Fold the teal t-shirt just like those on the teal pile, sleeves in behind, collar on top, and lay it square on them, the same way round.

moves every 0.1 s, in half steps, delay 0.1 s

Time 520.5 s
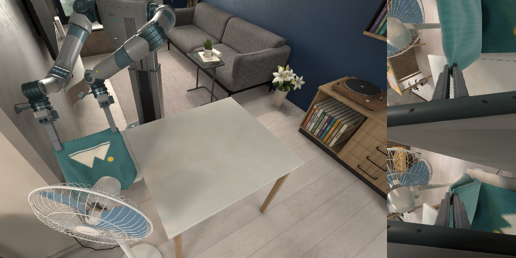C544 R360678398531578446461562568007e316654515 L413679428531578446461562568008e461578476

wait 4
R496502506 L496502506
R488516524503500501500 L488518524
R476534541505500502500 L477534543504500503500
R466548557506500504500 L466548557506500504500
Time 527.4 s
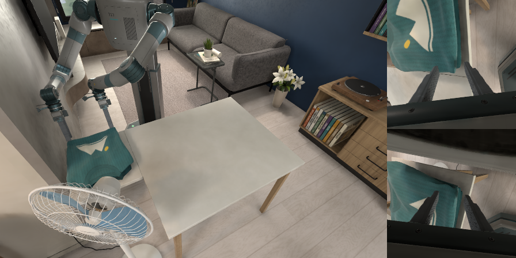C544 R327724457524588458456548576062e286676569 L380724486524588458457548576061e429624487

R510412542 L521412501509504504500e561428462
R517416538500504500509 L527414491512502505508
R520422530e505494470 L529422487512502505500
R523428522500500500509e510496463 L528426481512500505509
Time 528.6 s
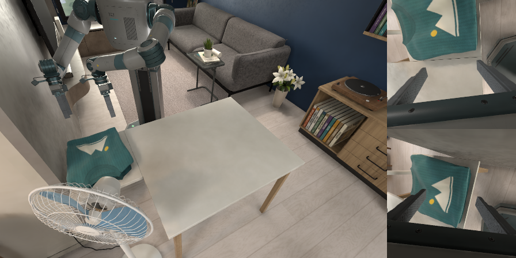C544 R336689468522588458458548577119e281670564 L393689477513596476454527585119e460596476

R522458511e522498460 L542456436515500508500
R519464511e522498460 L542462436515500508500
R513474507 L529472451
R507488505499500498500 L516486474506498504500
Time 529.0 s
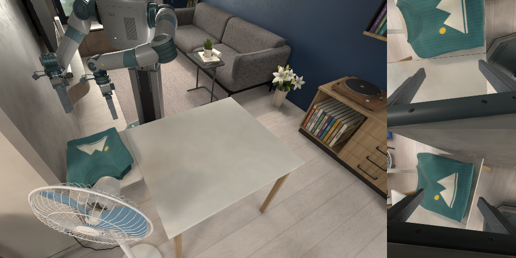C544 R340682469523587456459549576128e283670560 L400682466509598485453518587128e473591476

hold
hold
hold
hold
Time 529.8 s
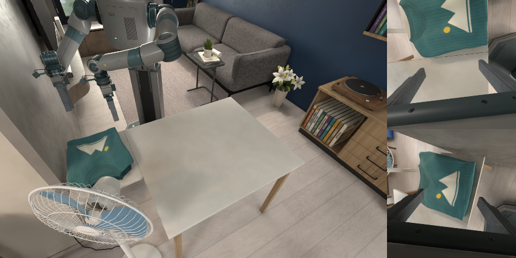C544 R341680470524587456459550576128e285670559 L402680462507599487453515587128e478590475

B521548482
B523555480
B524557479
B524557479
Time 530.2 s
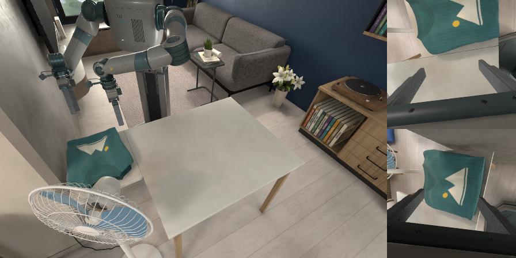C544 R352680464521586454463550578128e301670553 L413680453507599487457515589128e491590462

B523552480
B520545483
B515534488
B509521492
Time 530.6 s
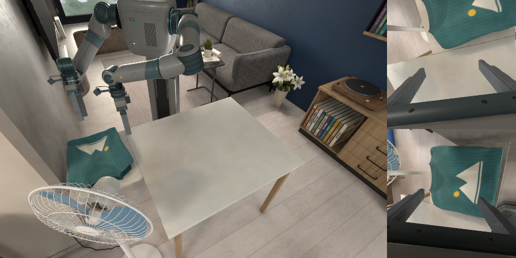C544 R365681453518587454468550581128e319670546 L426681439506599487462514592128e503591445

hold
hold
hold
hold
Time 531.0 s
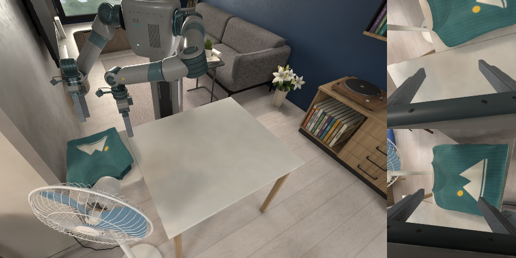C544 R368680452518587453469550581128e323670545 L428680437506599487464514592128e505591441

hold
hold
hold
hold
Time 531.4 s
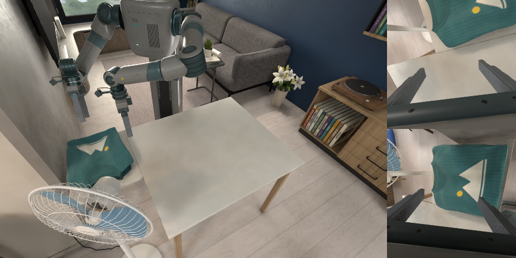C544 R367681451518587453469550581128e323670545 L427681436506599487464514592128e505591441

hold
hold
hold
hold
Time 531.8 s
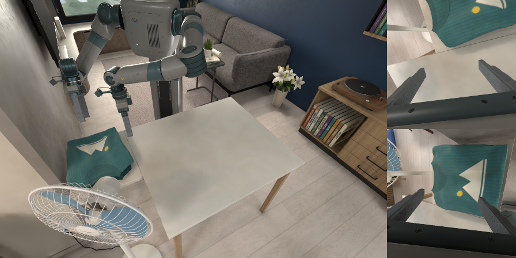C544 R367681451518587453469550581128e323670545 L427680437506599487464514592128e505591441

R504490489501500502495e487482480 L498490496500500500495
R503482476503498501488e478466462 L494482492501498502488
R502472461505498502500e479456441 L491474487503498501500
R501468450506496504492e484450429 L489470483504496503492
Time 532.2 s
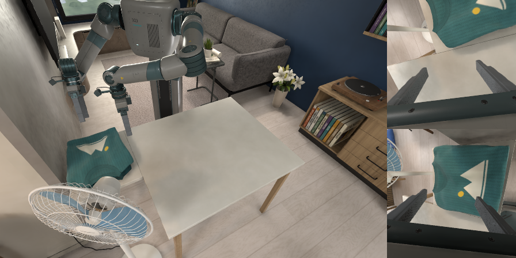C544 R368679449518587454468549581116e322668543 L426679436506599487463514592116e505590441

R502464443506496504500e495450420 L486466478504496503500
R504462437509496504491e495444415 L485462479504496503491
R504458433509496504500e496436412 L483458475504496503500
R504454428509496504490e490422411 L481454476504496503490
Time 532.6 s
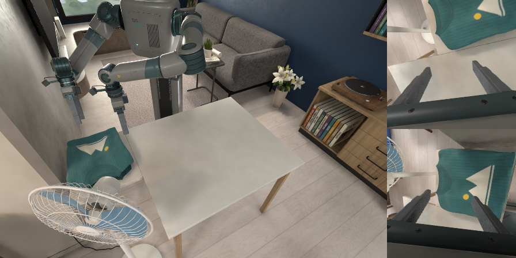C544 R368674440517589458466545582099e320660531 L424674432505599489461512591099e504588441

R502452425509496504500e499424411 L479454472504496503500
R503450422509496504490 L479452472505494502490
R504450419509494504500 L478450471505494502500
R504448419509494504490e518418412 L478450471505494502490
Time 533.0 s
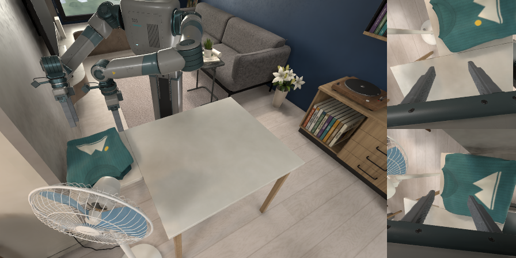C544 R368667428516592464463539584079e319649517 L420667428504600492459509591079e502585441

R504448419509494504500e522414415 L479450472504496503500
R502448420509496504491 L479452472504496503491
R503450422509496504500 L479452472504496503500
R504450424507496505492 L481452472504494503492
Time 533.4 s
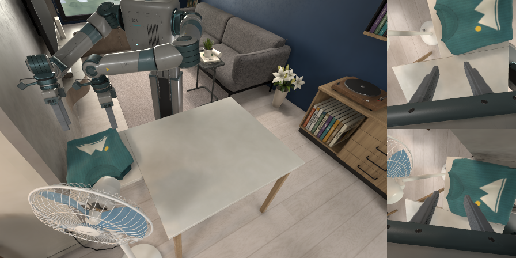C544 R368660414515594470459534585060e323636504 L417659423503600495456506590060e499582441

R505452426507496505500 L480454474504494503500
R503454431507496505493 L481458476504494503493
R503458436506496504500 L483462480504496503500
R502462443506496504495 L486462480504496503495
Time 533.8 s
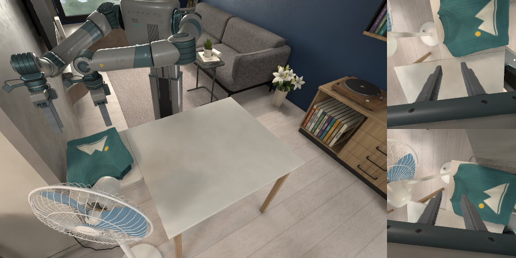C544 R369653402513596475456528585045e330625492 L413653418502600498453503588045e495579442

R503466449505496504500 L486466482
R502470456 L490470485503498501500
R502478472502498504500 L493480490
R502488486
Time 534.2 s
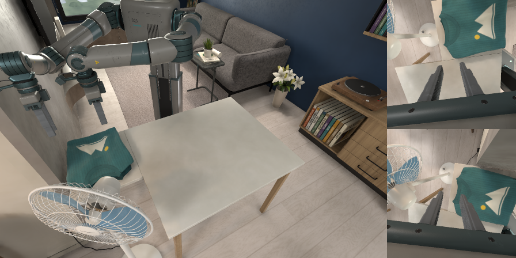C544 R369648394512597478454525585040e337615485 L411648415501600500452501588040e492577442

hold
hold
hold
hold
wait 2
